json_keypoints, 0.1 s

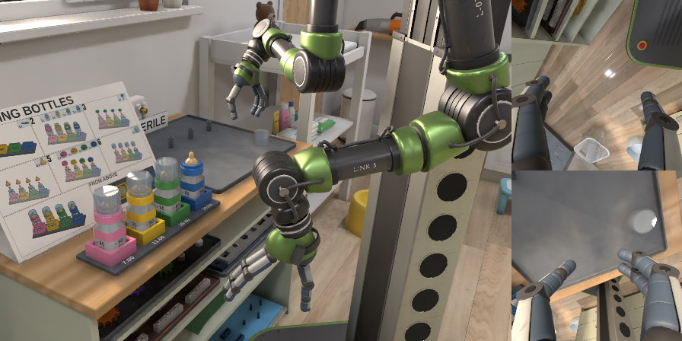R 194 -497 137, 2 0 -100, -88 -48 -2, 61, tips 0 -39 146, 12 38 147, -12 38 146. L 257 219 23, 30 0 -95, -95 0 -30, 126, tips 0 75 145, 12 -74 147, -12 -74 147. Base. Camera 429 911 592, -18 -89 -41, -98 17 5
{"right": {"points": [191.9, -497.7, 256.6, 229.5, -478.2, 137.3, 158.6, -516.6, 135.9], "thumb": [0.0, -39.4, 145.8], "index": [11.5, 38.2, 146.6], "middle": [-11.5, 38.4, 146.3]}, "left": {"points": [221.0, 219.3, 137.7, 187.8, 219.1, 1.2, 327.0, 218.7, 45.5], "thumb": [0.0, 75.2, 145.4], "index": [11.5, -74.1, 146.5], "middle": [-11.5, -74.1, 146.5]}, "base": [0.0, 0.0, 0.000]}

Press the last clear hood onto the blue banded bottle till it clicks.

{"right": {"points": [150.3, -550.9, 245.2, 187.8, -536.7, 125.1, 112.4, -565.4, 125.2], "thumb": [0.0, -39.3, 145.8], "index": [11.5, 38.9, 146.7], "middle": [-11.5, 38.7, 146.3]}, "left": {"points": [221.0, 219.3, 137.6, 187.8, 219.2, 1.1, 327.0, 218.7, 45.4]}, "base": [-0.1, 0.0, 0.000]}
